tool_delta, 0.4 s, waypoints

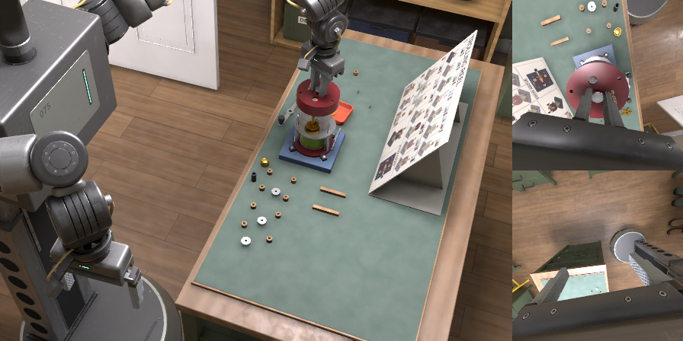R -233 960 570, 0 100 0, -96 0 27, 110. L 179 1179 1299, 0 100 0, -63 0 77, 21. Base. Camera 1418, 1 76 65, 100 -2 0

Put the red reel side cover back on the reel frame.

R500499500 L501499547500500499491 B500500500
